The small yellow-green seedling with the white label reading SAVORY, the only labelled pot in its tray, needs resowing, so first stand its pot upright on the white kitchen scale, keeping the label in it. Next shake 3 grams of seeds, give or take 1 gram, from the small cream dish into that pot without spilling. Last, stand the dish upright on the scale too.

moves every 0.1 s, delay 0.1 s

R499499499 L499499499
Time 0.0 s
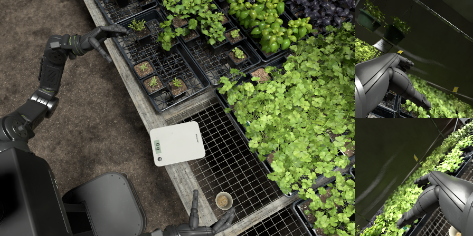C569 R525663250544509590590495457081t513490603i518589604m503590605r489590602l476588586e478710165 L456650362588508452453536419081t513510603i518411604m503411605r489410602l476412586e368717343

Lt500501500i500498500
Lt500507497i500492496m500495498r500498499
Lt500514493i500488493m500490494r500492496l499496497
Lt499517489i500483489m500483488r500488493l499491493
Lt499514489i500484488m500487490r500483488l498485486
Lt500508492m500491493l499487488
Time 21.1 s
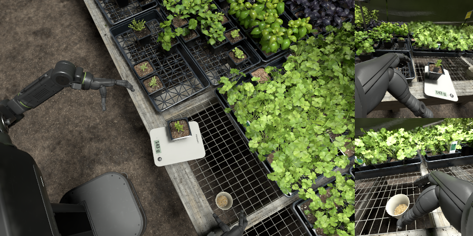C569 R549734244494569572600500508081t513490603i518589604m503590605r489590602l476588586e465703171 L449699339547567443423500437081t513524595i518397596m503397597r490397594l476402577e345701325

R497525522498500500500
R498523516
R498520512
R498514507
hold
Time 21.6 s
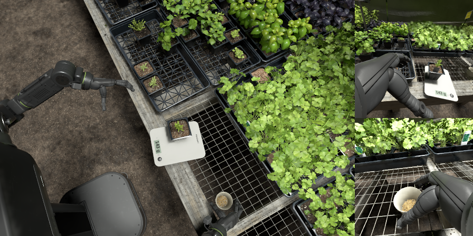C569 R548744252494570571600500509081t513490603i518589604m503590605r489590602l476588586e465705178 L448699339547567443423500437081t513524595i518397596m503397597r490397594l476402577e345701325

hold
hold
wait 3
Rt500505501i500495501m500495500r500495500l500497502
hold
Ri500494501m500495500r500495500l500497502
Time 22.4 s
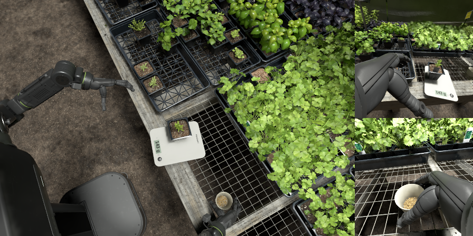C569 R548745253494570571600500509081t513492604i518586605m503587605r490587602l476586587e465705179 L448699339547567443423500437081t513524595i518397596m503397597r490397594l476402577e345701325

Rt500506500i500495500m500495500r500495500l500496502
Rt500506500i500495500m500495500r500495500l500496502
Rt500505500i500496500m500495500r500495500
Rt500505500i500496500m500495500r500495500l500497501
Rt500506500i500496500m500495500r500495500l500497501
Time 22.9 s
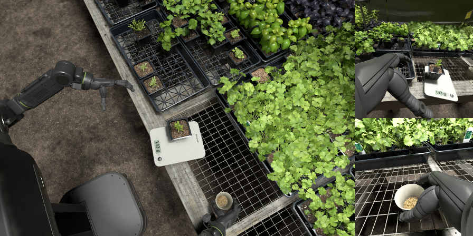C569 R548745253494570571600500509065t513501604i518578606m503579605r490579602l476581590e465705179 L448699339547567443423500437081t513524595i518397596m503397597r490397594l476402577e345701325

Rt500506500i500496500m500495500r500495500
Rt500505500i500496500m500495500r500495500l500494502
Rt499500500i500501500m500495500r500495500l500490502
Ri500501500m500495500r500495500
Rt500503500i500499500m500499500l500497500
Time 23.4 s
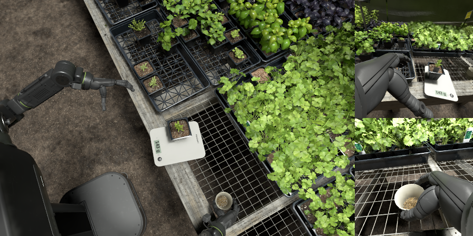C569 R548745253494570571600500509058t512504604i518576605m503572605r490571602l476570592e465705179 L448699339547567443423500437081t513524595i518397596m503397597r490397594l476402577e345701325

Rt501511500i500495500
Rt501517499i500492500m500498499
Rt501517499i500492500m500496499
Ri500490500m500494499r500499500
Rl501499500
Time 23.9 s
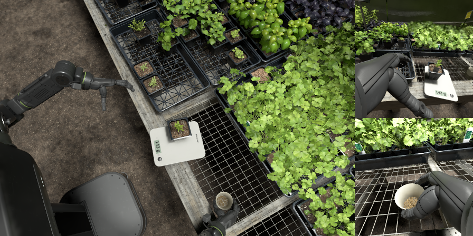C569 R548745253494570571600500509054t512507604i518574605m503573605r490568602l477570592e465705179 L448699339547567443423500437081t513524595i518397596m503397597r490397594l476402577e345701325

hold
Rt501516499r500499500
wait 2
R500492500
R499483501499500499500
R498471506499498498500
R495464513499495496500
R491465524498490493500
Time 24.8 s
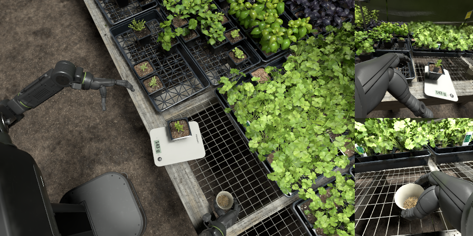C569 R548741253494571570600499509054t512507605i518575605m503573605r490568602l477570592e465705178 L449699339547567443423500437081t513524595i518397596m503397597r490397594l476402577e345701325

R487471535496485490500
R485478542496482488500
R484483546496481487500
R483486546496481486500
R483488546495481486500
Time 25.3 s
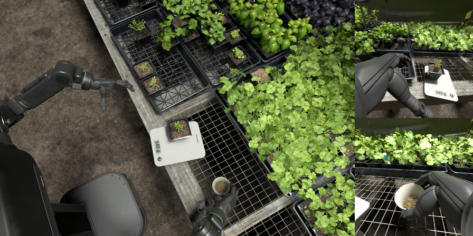C569 R542730269490576564594486531054t512507605i518575605m503573605r490568602l477570592e470703183 L449699339547567443423500437081t513524595i518397596m503397597r490397594l476402577e345701325

R482488546495480486500
R483488547496480487500
R483488546496481487500
R483488546496481487500
R483488546495481486500
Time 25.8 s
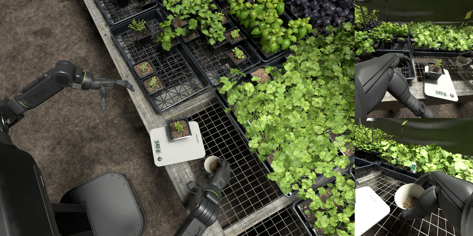C569 R535725288489582556578472556054t512507605i518575605m503573605r490568602l477570592e477700192 L449699339547567443423500437081t513524595i518397596m503397597r490397594l476402577e345701325

R483488546495481486500
R483488546495481486500
R482488546496481487500
R482488546496481487500
R483489545496481487500
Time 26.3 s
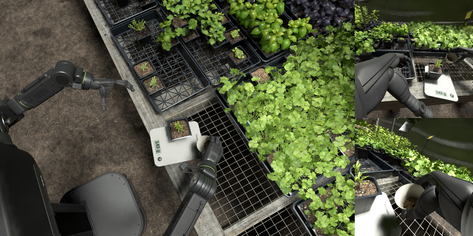C569 R528721307491587548553464576054t512507605i518575605m503573605r490568602l477570592e482695206 L448699340547567443423500437081t513524595i518397596m503397597r490397594l476402577e345701325

R483489544496481487500
R484490541496482487500
R486491536496485489500
R487492531497487490500
R490493525497490492500
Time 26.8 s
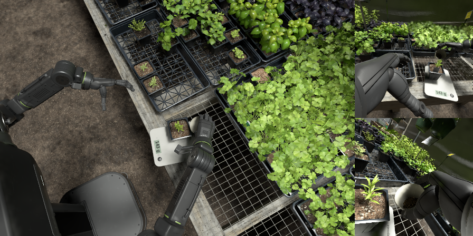C569 R522718324496591541526462589054t512507605i518575605m503573605r490568602l477570592e485688221 L448699340547567443423500437081t513524595i518397596m503397597r490397594l476402577e345701324

R492494519498492494500
R495496511
R497497505500497498500
hold
hold
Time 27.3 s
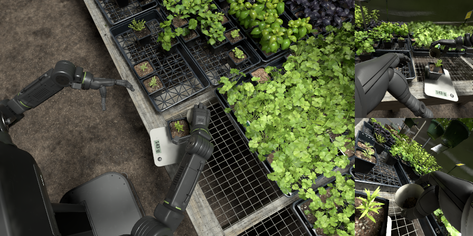C569 R520716331498592538515462591054t512507605i518575605m503573605r490568602l477570592e485685227 L448699340547567443423500437081t513524595i518397596m503397597r490397594l476402577e345701324

hold
hold
hold
hold
R500500497
hold
